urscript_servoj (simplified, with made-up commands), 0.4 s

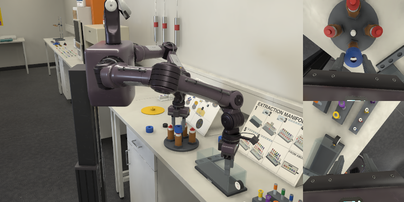R joints 101 41 -124 77 -65 14 -31, 556 -305 170, 0 0 -100, -37 -93 0, 53. L joints 88 47 -113 121 -69 -14 51, 356 173 134, 0 0 -100, 94 -34 0, 46. Torso joints 933. Base. Camera 356 -1365 810, -9 94 -32, 100 9 -2
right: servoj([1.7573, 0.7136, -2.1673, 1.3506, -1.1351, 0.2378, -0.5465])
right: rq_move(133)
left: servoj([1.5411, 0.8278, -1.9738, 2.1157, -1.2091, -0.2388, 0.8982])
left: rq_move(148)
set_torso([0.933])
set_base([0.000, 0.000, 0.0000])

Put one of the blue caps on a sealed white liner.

left: servoj([1.4926, 0.8142, -1.9940, 2.0738, -1.1644, -0.2792, 0.8631])
left: rq_move(170)
set_base([0.000, 0.000, 0.0001])
